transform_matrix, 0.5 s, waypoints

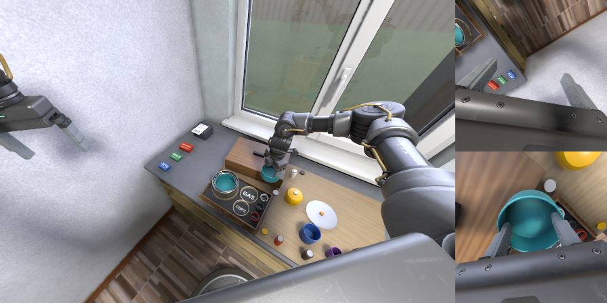R 528 -330 158, 0 0 -100, -99 -15 0, 68. L 470 330 521, 0 0 -100, 0 100 0, 110. Base. Camera 129 -18 780, 68 -15 -72, -22 -98 0
right matrix: 0.150 -0.989 0.004 0.528 -0.989 -0.150 -0.001 -0.330 0.001 -0.004 -1.000 0.158; gripper: 0.068
left matrix: -1.000 0.000 -0.002 0.470 0.000 1.000 0.000 0.330 0.002 0.000 -1.000 0.521; gripper: 0.110
base: 0.000 0.000 0.000

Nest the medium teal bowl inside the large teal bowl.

right matrix: 0.151 -0.989 0.003 0.548 -0.989 -0.151 0.001 -0.201 -0.001 -0.003 -1.000 0.162; gripper: 0.070
left matrix: -1.000 0.000 -0.001 0.470 0.000 1.000 -0.001 0.330 0.001 -0.001 -1.000 0.521
